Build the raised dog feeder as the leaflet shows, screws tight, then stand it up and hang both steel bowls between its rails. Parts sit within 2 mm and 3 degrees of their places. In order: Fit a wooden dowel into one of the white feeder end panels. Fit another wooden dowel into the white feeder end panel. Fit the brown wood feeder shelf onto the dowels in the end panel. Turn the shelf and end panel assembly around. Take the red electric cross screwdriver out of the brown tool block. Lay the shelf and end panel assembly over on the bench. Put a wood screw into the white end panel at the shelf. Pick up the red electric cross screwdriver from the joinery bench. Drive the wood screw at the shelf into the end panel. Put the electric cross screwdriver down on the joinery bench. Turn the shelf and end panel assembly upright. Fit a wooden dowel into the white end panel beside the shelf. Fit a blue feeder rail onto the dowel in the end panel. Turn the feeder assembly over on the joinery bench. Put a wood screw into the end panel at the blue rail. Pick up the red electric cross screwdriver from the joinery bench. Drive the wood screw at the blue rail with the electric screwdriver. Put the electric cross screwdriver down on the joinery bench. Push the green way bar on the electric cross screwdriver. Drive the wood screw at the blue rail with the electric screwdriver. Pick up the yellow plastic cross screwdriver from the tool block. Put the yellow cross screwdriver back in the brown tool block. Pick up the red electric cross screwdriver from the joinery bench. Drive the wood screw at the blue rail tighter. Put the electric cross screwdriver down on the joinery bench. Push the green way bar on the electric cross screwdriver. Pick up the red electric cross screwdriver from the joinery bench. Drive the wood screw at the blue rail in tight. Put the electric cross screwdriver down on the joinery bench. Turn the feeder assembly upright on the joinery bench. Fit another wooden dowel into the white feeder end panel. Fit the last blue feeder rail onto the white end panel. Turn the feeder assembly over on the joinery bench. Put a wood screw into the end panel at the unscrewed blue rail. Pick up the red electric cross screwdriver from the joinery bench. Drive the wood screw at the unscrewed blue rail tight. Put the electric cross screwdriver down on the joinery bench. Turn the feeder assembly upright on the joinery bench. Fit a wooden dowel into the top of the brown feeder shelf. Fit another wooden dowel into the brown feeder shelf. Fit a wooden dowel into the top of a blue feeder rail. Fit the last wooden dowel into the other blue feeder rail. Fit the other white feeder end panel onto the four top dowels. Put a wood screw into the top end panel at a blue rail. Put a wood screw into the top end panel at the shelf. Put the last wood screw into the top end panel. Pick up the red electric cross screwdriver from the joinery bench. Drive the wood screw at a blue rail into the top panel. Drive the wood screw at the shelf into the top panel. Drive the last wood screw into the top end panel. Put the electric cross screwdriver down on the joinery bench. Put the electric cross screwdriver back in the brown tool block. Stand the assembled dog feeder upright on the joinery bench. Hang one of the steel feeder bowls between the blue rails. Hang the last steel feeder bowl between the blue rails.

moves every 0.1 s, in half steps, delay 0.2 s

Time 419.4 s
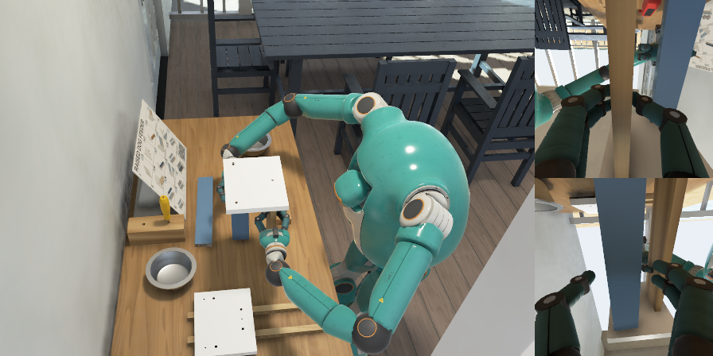C543 R483776525518499402598500518080t500451646i512548647m488547647e532743615 L510763496493502600400497493011t500514645i512485646m488486646e567747387

R514502512500494507500t500503500i500498500m500499500
R530508530501486514500t500512500i500491500m500492500
R552512554502476526500t500504500i500497500m500498500
R570518572502466533500t500513499i500490499m500490499e513480528
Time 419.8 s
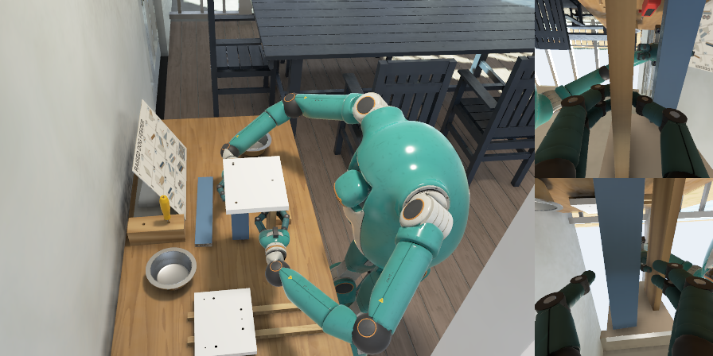C543 R484776526519500402598502519079t500451646i512547647m488547647e532743615 L510763496493502600400497493011t500514645i512485646m488486646e567747387

R582520584501460539500t500495500i500503500m500503500e516474533
R586520586501458542500m500503500e523472535
R588518587502458543500t500492500
R585518582502458543500
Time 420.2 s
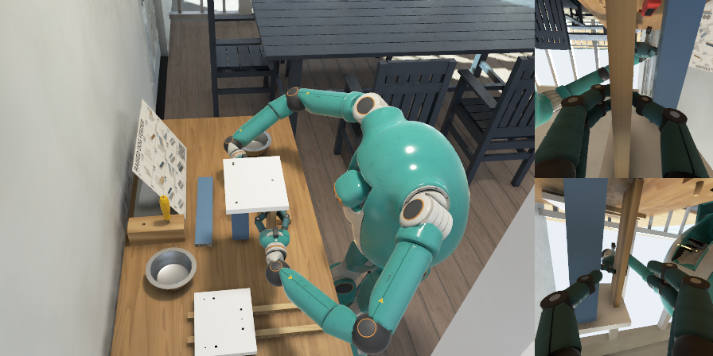C543 R498780541540508408588524540062t500461645i512540646m488540647e535739621 L510763496493502600400497493011t500514645i512485646m488486646e567747387

R573518563501458542500
R557516537498456538500
R539514509498454538500
R525512487497456537500
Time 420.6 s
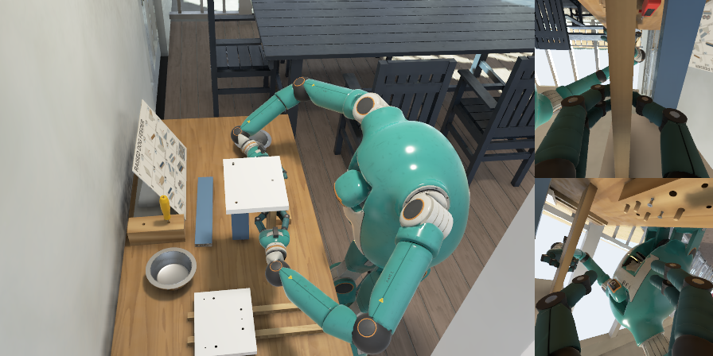C543 R516784558559525423561547563074t500453646i512545647m488545647e541733629 L510763496493502600400497493011t500514645i512485646m488486646e567747387

R519512476496456538500
R520512473496454538500
R518510474496456538500e477486482
R519510476496456538500
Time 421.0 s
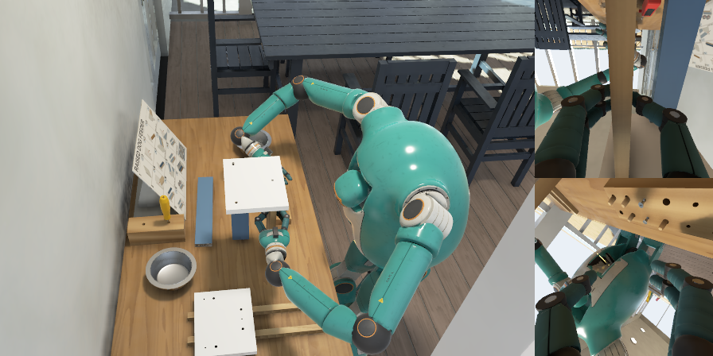C543 R524788558572542445522562576075t500453646i512545647m488545647e539731627 L510763496493502600400497493011t500514645i512485646m488486646e567747387

R519512476496456538500
R519512476494456536500
R521510477494456536500
R516510481496456538500 Li500533480m500527487
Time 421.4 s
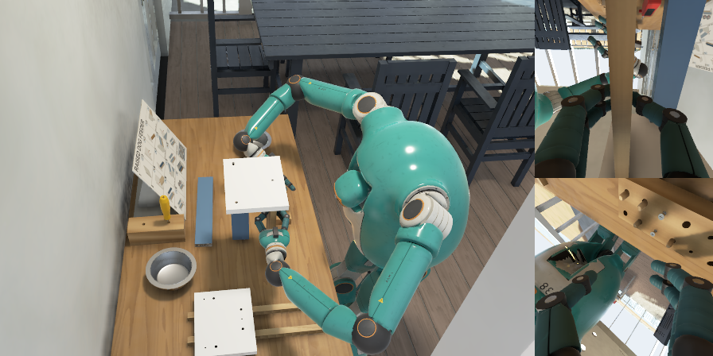C543 R528791553572562467478564573075t500453646i512545647m488545647e534729624 L510763496493502600400497493011t500514645i512485646m488486646e567747387

R492510499496458538500
R463510520497458537500
R430510544499456536500
R409508559502456536500e497474500
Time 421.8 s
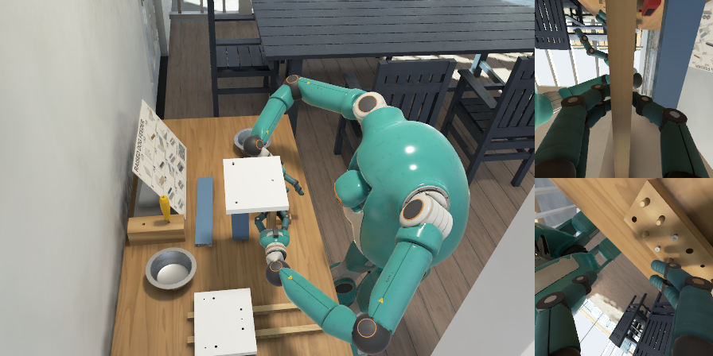C543 R530793550559579486440555558075t500453646i512545647m488545647e531727621 L510763496493502600400497493011t500514645i512485646m488486646e567747387

R399508569500458537500e502472506
R398508570500458537500
R397512573502456536500
R399508569502458536500
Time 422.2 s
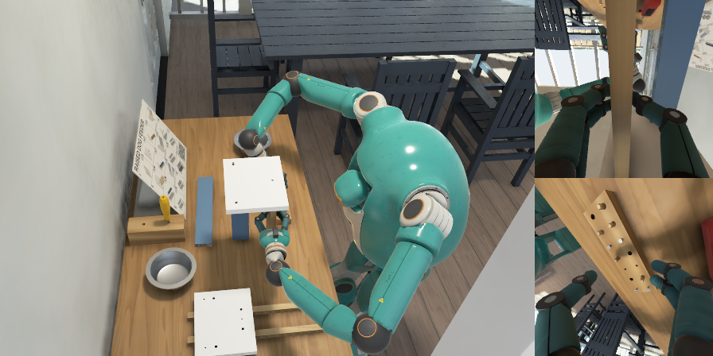C543 R512795562537593501412535533075t500453646i512545647m488545647e531722621 L510763496493502600400497493011t500514645i512485646m488486646e567747387

R414508558501464532500
R431508548500470527500
R452506533501480519500
R470502520501488512500
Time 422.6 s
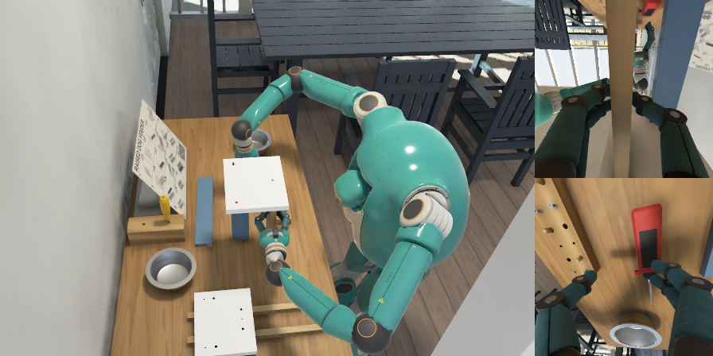C543 R488798578508599510400508501075t500453646i512545647m488545647e534720625 L510763496493502600400497493011t500514645i512485646m488486646e567747387

R484502509500494507500
R494502505
R498500501500498500500
R500500500
